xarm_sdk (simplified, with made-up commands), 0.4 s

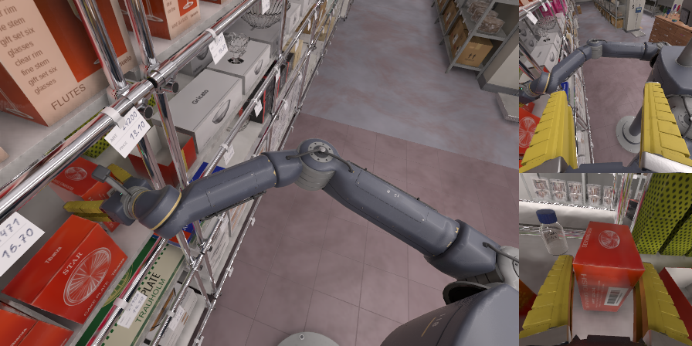R 786 270 125, 89 35 -29, 37 -93 0, 96. L 290 295 333, 22 -89 -40, -97 -25 3, 110. Camera 281 255 635, 43 -47 -77, -69 -72 5
right.set_servo_cartesian([786.4, 270.1, 125.1, 179.3, -73.0, 22.3])
right.set_gripper_position(740)
left.set_servo_cartesian([290.1, 294.6, 333.4, 175.2, -66.3, -70.9])
left.set_gripper_position(849)

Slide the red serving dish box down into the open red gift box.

right.set_servo_cartesian([786.1, 270.2, 125.1, 179.2, -73.0, 22.4])
right.set_gripper_position(589)
